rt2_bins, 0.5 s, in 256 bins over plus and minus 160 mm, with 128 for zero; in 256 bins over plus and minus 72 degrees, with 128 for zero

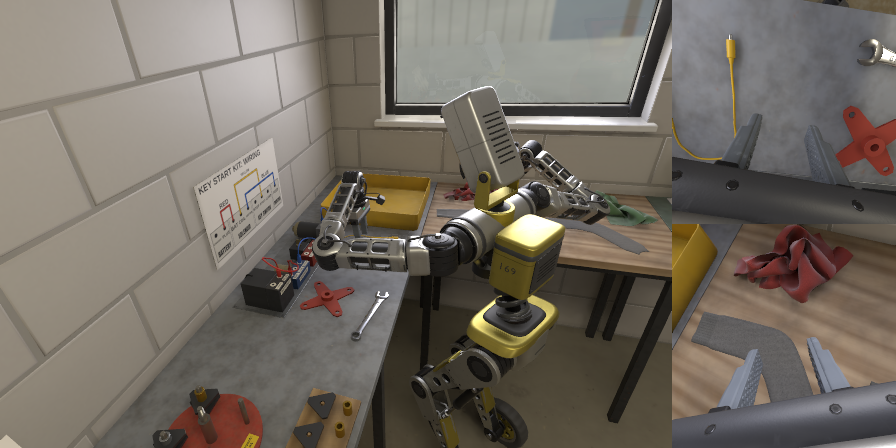R 298 -500 173, 55 -23 -80, -40 -92 0, 50. L 427 163 144, -8 -6 -100, -45 90 -2, 48. Base. Camera -449 895 839, 71 -51 -49, -61 -79 -8

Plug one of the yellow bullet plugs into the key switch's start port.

0 128 128 128 128 128 128 140 133 60 92 105 173 136 145 128 128 128
